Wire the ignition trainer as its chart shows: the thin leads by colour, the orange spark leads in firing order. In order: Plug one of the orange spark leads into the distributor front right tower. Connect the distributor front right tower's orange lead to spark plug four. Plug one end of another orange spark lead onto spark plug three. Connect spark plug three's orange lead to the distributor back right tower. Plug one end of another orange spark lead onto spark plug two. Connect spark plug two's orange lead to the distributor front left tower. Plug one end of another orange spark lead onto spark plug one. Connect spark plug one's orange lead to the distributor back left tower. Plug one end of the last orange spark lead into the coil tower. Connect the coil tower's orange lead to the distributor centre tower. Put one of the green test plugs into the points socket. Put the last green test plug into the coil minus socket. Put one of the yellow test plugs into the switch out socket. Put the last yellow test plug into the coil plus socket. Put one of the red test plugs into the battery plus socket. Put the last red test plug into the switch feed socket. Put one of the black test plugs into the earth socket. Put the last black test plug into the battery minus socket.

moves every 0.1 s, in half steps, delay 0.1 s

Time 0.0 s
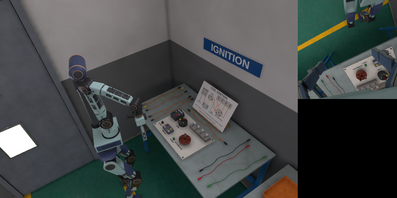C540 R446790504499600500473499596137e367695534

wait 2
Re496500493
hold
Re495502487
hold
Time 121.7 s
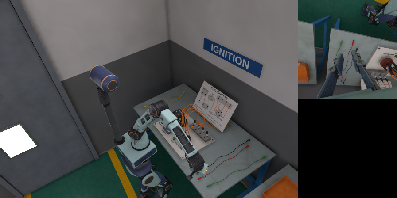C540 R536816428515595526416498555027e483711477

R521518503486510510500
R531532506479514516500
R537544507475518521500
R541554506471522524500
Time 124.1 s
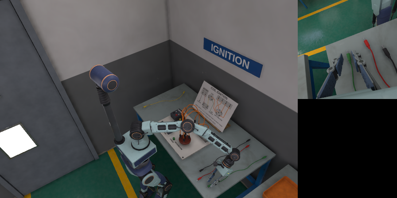C540 R557866438445581479464499593030e527775495

R500530500
R502526499500500500470
R500516500
hold
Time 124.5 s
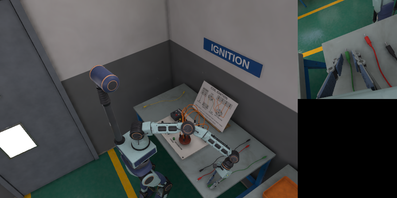C540 R557873438445581479464499593029e527779494

hold
hold
R501502502
hold
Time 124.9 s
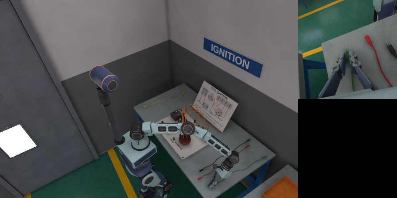C540 R557873438445581479464499593011e527780494

hold
R505478505500496500500
R513450509500488500500
R524424514500476500500
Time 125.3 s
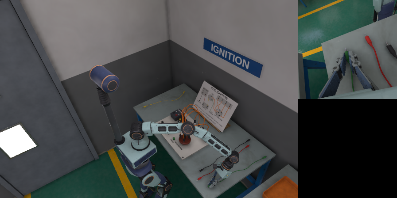C540 R557872438445581479463499593011e527779495

R536414520499466502500
R550406526499456502500
R558402530499448502500
R562398533497446503500
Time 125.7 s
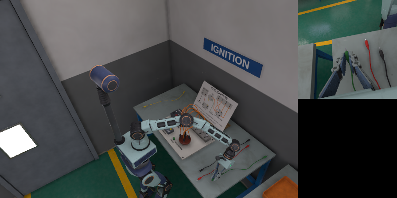C540 R565854443452581466441499581011e526766504

R566400532497446503500e482452556
R566402532497446503500
R566398532496448501500
R566396530494450502500
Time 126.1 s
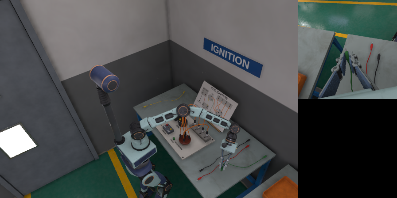C540 R580832450468580448414499550011e522754516

R567396528494450502500
R567396528494450500500
R565392528494450500500
R565392527494452500500
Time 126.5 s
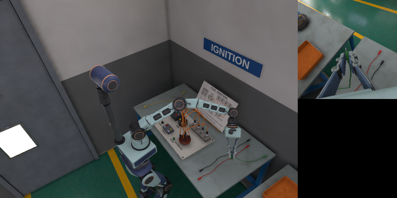C540 R594809456490577437401499515011e516743521

R564392525494454500500
R561390521493454498500
R561388521493454496500
R560384524491452496500
